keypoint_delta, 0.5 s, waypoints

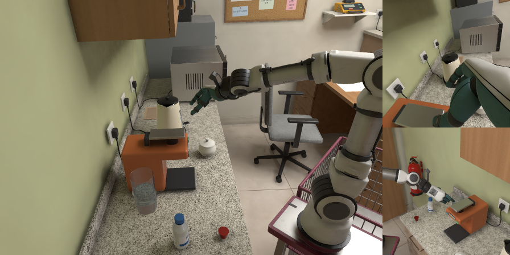R -9 445 919, -71 71 -2, -3 0 100, 42, tips 15 8 124, 15 86 125, 6 43 75, -10 40 66. Camera 812, -2 50 86, 100 3 0

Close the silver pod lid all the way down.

R501497500501499504501499495t500499500i500500500m500500500r500501499
